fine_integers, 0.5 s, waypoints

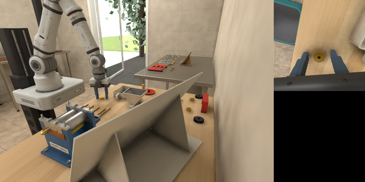R 403 82 866, 0 0 -100, 94 35 0, 48. Base. Camera 935 -554 1245, -39 83 -39, 91 41 -2
40304,8193,86580,-17907,-25798,77,4762,0,0,0

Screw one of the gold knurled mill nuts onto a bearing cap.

40324,8195,86540,-17889,-25779,-13,0,6,0,0
